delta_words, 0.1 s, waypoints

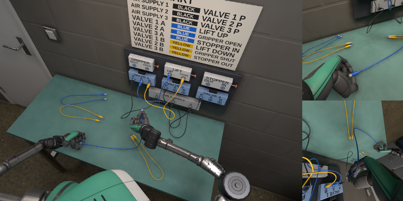R -49 866 557, -1 9 100, -58 81 -8, 0, tips 17 40 124, 24 60 125, 6 50 125, -10 43 56, -22 42 51. L -392 1108 513, 40 91 -11, -27 1 -96, 4, tips 18 -32 106, 18 -59 108, 6 -43 74, -10 -40 66, -22 -39 60. Base. Camera 1104, -1 80 59, 100 1 0

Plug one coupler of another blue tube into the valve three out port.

R away 1 tipaway 0 close 1t499512496i498493498m500495498r500500500l501500500 L down 2 away 1 tipaway 0 close 4t499499499i500502499m500500499r500500499l500500500 B500500500
